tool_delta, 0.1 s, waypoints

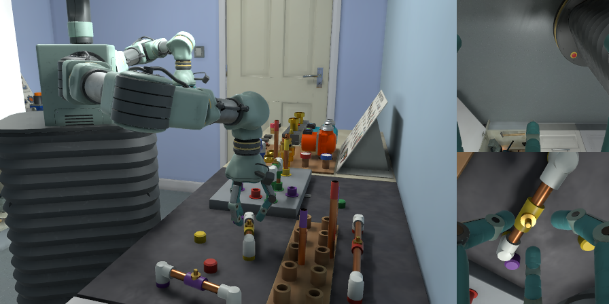R 40 372 855, 0 100 0, -100 0 5, 43, tips 0 -30 146, 25 15 146, -26 15 147. L -167 224 1517, 0 100 0, 21 0 -98, 142, tips 0 82 147, 71 -41 147, -71 -41 147. Base. Camera 441, 0 25 97, 100 0 0

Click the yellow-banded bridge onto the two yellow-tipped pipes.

R500500521501500501499t500501500i499499500m502499500 L500500500500500500500 B500500500
